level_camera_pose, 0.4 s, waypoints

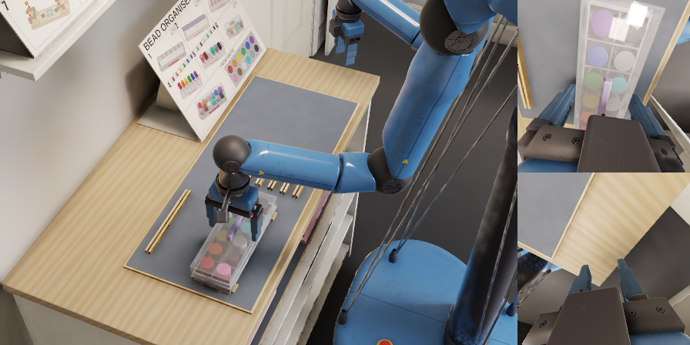R 224 1262 1641, 0 100 0, -37 0 93, 46. L -61 1269 1045, 0 100 0, 92 0 -40, 91. Base. Camera 1344, -1 72 69, 100 1 0
R556816660500600500463500593046 L485817511500600500592500460091 B500500500

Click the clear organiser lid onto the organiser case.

L485815511500600500592500460094
